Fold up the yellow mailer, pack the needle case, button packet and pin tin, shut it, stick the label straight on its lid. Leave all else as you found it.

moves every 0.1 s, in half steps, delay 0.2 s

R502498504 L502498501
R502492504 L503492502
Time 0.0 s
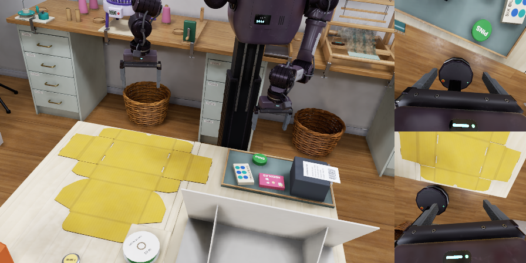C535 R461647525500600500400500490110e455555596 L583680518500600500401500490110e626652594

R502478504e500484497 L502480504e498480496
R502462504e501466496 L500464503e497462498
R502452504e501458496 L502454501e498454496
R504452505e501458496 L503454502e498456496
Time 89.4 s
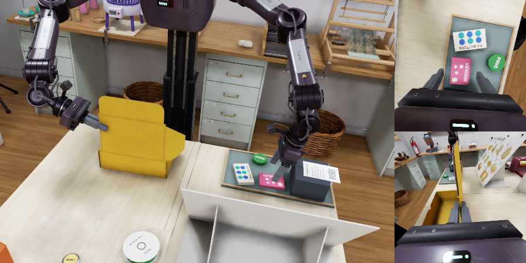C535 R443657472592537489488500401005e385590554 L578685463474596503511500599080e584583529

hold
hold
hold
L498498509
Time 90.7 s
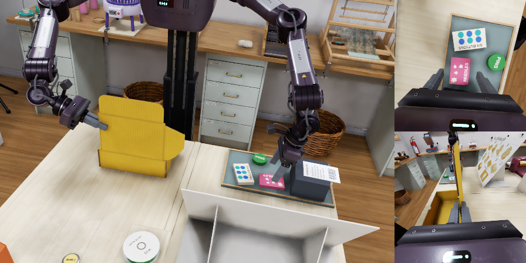C535 R442656472592538489488500401005e384589555 L579688464474596503512500599080e580587528

L498522506
L498508506
hold
hold
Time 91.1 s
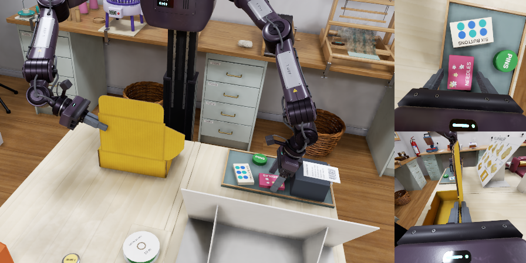C535 R442657472592538489488500401005e384589555 L579696463474596503513500599080e574592526

hold
hold
hold
L498496509
L498494509
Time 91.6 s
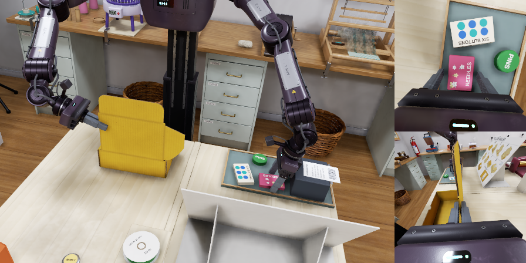C535 R442657472592538489488500401005e384589555 L579696463474597503513500599079e574593526

hold
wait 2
L497496508500500500466
hold
hold
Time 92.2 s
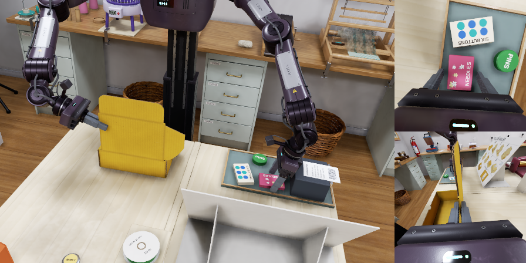C535 R442657472592538489488500401005e384589555 L579696463474597503513500599080e574592526

hold
hold
hold
L499480507
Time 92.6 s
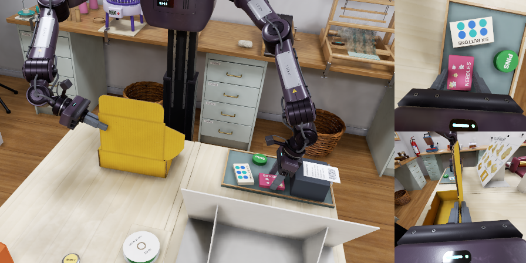C535 R442657472592538489488500401005e384589555 L579696463474597503513500599059e574592526

L498448509
L493420509500498500500
L483404512500494500500
L457418517500484500500
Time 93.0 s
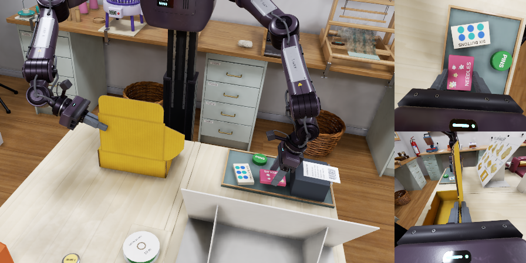C535 R442657472592538489488500401005e384589555 L579686463474597503512500599059e583585529

L420448524502468501500
L391472527502456501500e530496523
L375486527500450500500
L368494529500448500500
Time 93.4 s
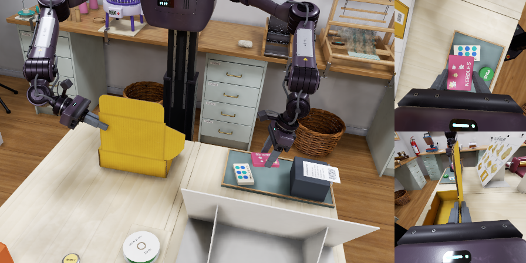C535 R443656472592538489488500401005e384589555 L563674467475597497489500599059e596579538

L369498532500446500500
L370498531499444502500
L371498532500444503500e460520469
L371498532502446501500
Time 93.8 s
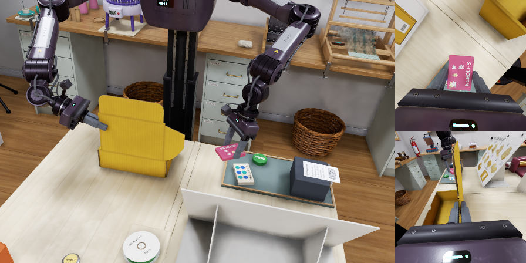C535 R442657472592537489488500401005e384589555 L531673474479597486445500584059e595583538

L373496530500446500500
L371498532500444500500
L373500533500444500500
L373498533500444500500e379526457
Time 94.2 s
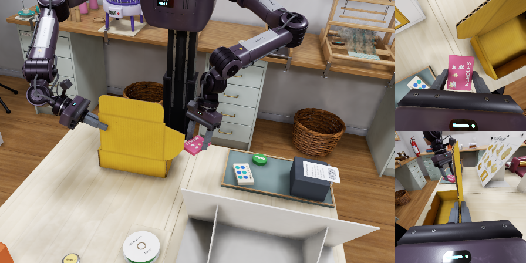C535 R442657472592537489488500401005e384589555 L506673480485597479419500559059e580589528

L373498533500446500500e366520464
L388508530499452502500e372522479
L423532524499464502500
L458540515500480500500
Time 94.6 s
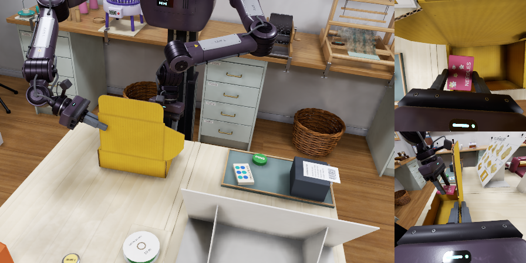C535 R442657472592537489488500401005e384589555 L478674486494597475402500522059e553594521

L488524506500492500500
L503506502
L504498501499500502500
hold
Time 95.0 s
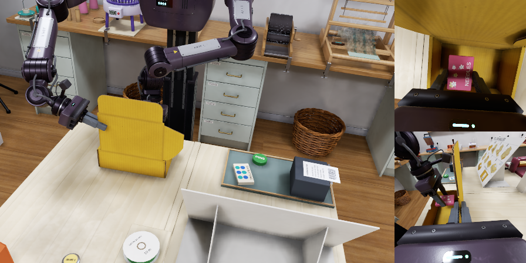C535 R442657472592537489488500401005e384589555 L473680487497597475401500513059e546598522

L504506501
L508528496500502500500
L513550493
L516560492500504500500
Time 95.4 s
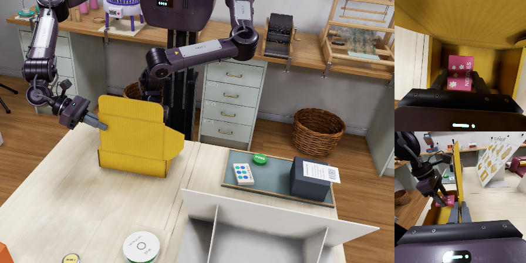C535 R442657472592537489488500401005e384589555 L473683487497597475401500513059e546599522

L516558492
L508542496
L503526502
L502514504499500502500
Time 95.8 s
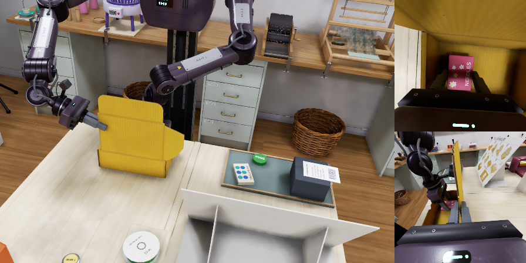C535 R442657472592538489488500401005e384589555 L476695485497597475401501515059e546603524

L502506504
hold
hold
L503500502501500498516
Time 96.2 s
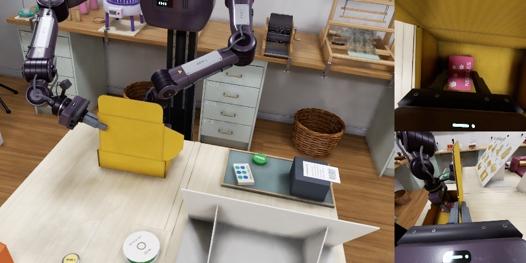C535 R442657472592538489488500401005e384589555 L475697485496597474401500515059e547604525

hold
L503502502500500500500
hold
hold
L502496501
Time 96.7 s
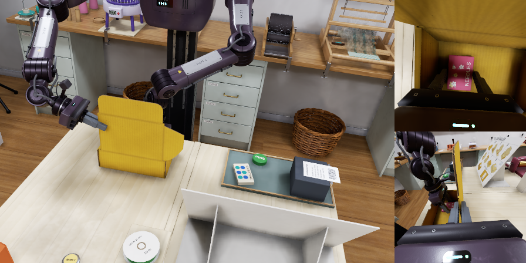C535 R442657472592538489488500401005e384589555 L475698485496597474401500515075e546604525

L502494501
L502492501e494492495
L503478502e496486492
L502448504
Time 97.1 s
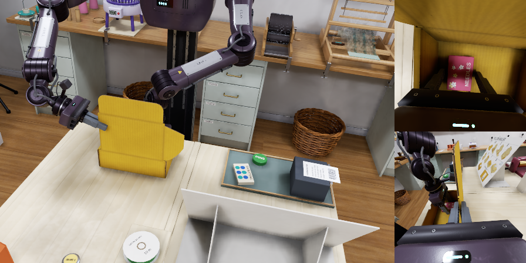C535 R442657472592538489488500401005e384589555 L475697485496597474401500515075e546604524

L509420502
L524398498500498500500
L551402494500494500500
L591444487501492498500e571470500
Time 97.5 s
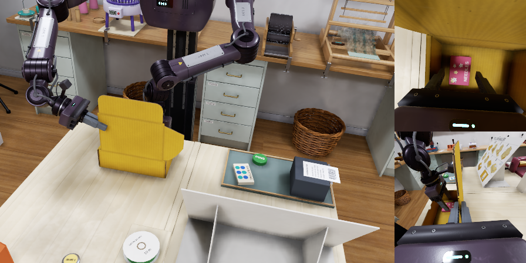C535 R442657472592537489488500401005e384589555 L476684485496597474401500515075e551598522

L623484482501488498500e591480513
L636500479500488500500e599486526
L636502479502488501500
L633502479500488500500
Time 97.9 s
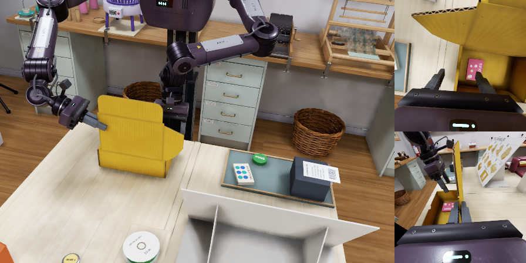C535 R442657472592538489488500401005e384589555 L501674481498597474400500507075e571593525

L632504481500488500500
L632504481500488500500
L629504481500488500500e559480541
L626510481500488500500e549482538
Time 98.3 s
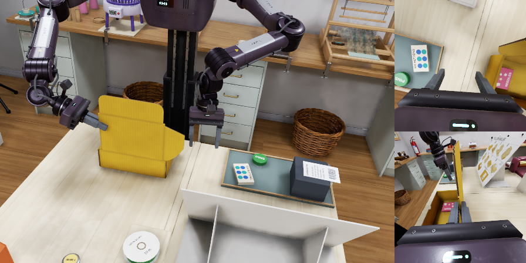C535 R442657472592538489488500401005e384589555 L527675476500597474400500499075e590590535

L609522483500490500500e534488529
L571542490500494500500e512504514
L534544496498496499500
L512528501
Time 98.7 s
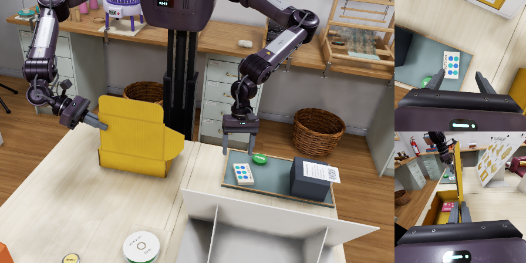C535 R442656472592538489488500401005e384589555 L552679472502597475400500491075e598587543

L502508501
hold
L499498504
hold
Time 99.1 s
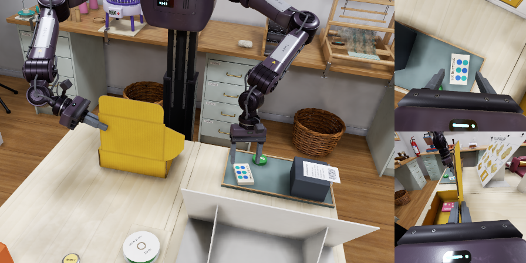C535 R442657472592538489488500401005e384589555 L555684471503597474401500490075e598588543

hold
hold
hold
L500500500
L501500498
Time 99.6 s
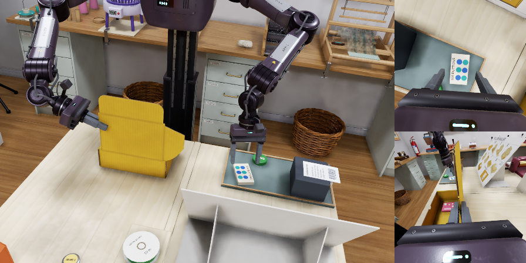C535 R442657472592538489488500401005e384589555 L555684472503597474401500490075e598588543

hold
hold
L502522501
L502544501
